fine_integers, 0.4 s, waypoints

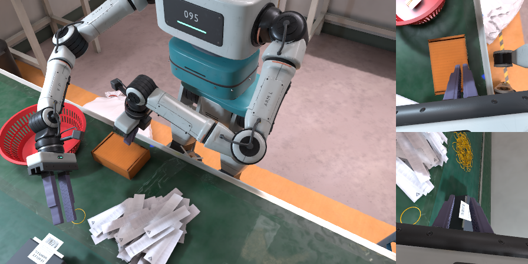R 682 6 111, 49 72 -50, 64 10 77, 36. L 381 -76 78, 4 -34 -94, -99 -11 0, 6. Base. Camera 797 526 881, -53 -41 -74, -61 79 -1
68175,645,11109,13851,22835,15449,3618,38133,-7561,7814,21482,-19186,3808,593,0,0,0

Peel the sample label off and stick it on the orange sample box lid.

68161,652,11065,13855,22832,15447,3618,38570,-924,12172,20722,-18485,5047,7983,-9,2,0
